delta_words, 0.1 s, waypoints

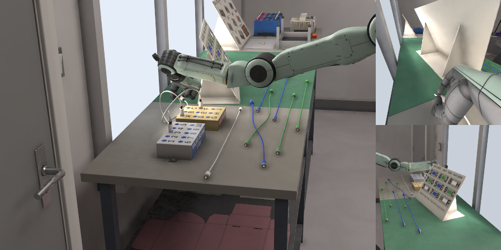R -53 651 2036, -28 87 40, 82 0 57, 0, tips 23 42 128, 24 69 130, 8 54 76, -14 51 68. Base. Camera 673, -1 35 94, 100 4 0

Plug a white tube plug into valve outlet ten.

R left 11 up 18 near 15 tipnear 1 ccw 5 close 1t501508497i501493497m500500500r500500500 B500500499
